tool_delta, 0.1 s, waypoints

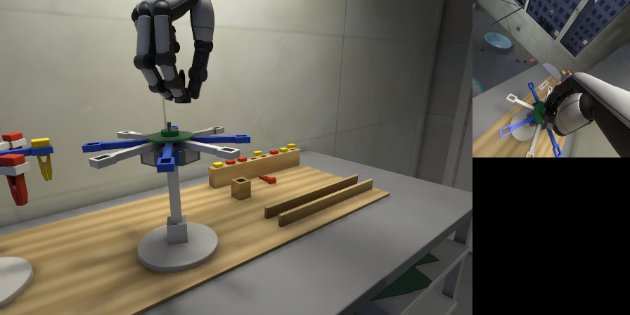R -88 27 500, 0 100 0, -65 0 -76, 19, tips 21 46 176, 34 85 178, 9 87 177, -15 60 80, -31 59 72. Base. Camera 329, 0 29 96, 100 2 0

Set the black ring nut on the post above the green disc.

R489522497499501458485t502515496i499493498m500493497r500500500l501500500 B500501500
